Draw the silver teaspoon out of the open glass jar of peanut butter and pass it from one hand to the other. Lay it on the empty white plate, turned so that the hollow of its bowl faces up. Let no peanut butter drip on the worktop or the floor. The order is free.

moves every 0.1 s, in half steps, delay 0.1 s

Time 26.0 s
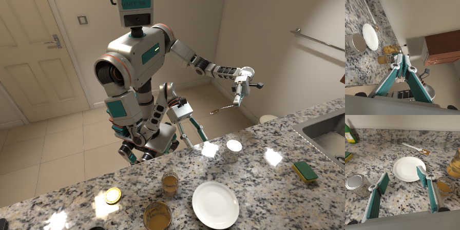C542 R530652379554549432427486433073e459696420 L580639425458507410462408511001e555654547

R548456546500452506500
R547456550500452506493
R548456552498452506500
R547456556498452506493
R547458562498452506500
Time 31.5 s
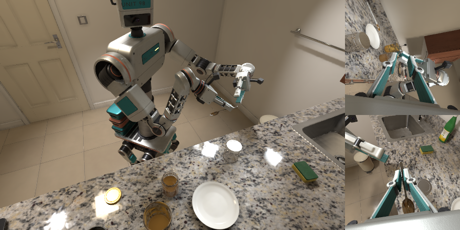C542 R569641416581559498510482402007e485681426 L585638439458507409461408511033e558659559

R491534396511544506500 L512488590500502500508
R490538393510546508500 L509490568500502500500
R486538390510548508500 L505494542
R485540389510548508500 L501498522
R483542389511548506500e494502494
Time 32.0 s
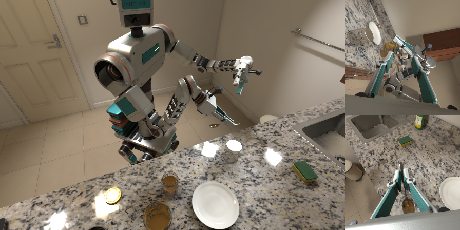C542 R567648394575563479480490402007e483682425 L588636455458506410462408511050e560662570

R480544390511546506500
R478546389510546508500
R476546390510546508500
R474548390510548508500
R471552391509548505500
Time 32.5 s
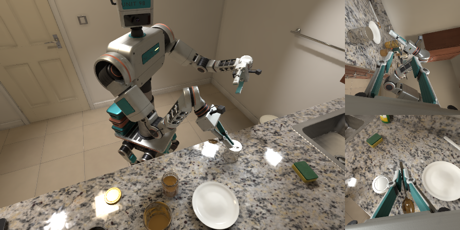C542 R562658371561569461450497414007e483681424 L588636455458506410462408511050e560662570

R469558390509548505500
R467562392510546508500
R466568394510546508500
R464574395510546508500e499492483
R464578399509544505500e498494482
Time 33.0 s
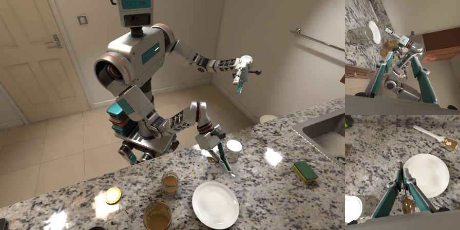C542 R555670348542575450424500435007e484680422 L588636455458506410462408511050e560662570

R466576408507540504500e496492480
R471566425507532504500
R479550444505524504500
R486530466503516503500
R493514483
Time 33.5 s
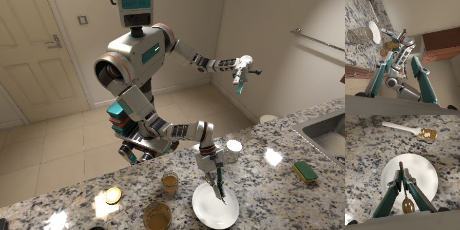C542 R549684332527580446410500456007e483678419 L588636455458506410462408511050e560662570

hold
hold
hold
R503508499
R504518495
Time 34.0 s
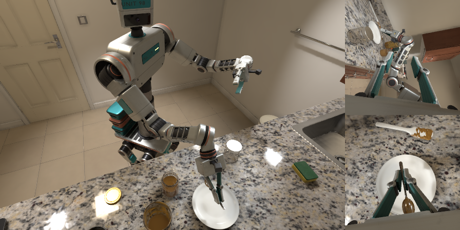C542 R548685330525580445409499458007e483678418 L588636455458506410462408511050e560662570

R507536492
R510550489501500498500
R511560487
R510560489501498498500
R507552492
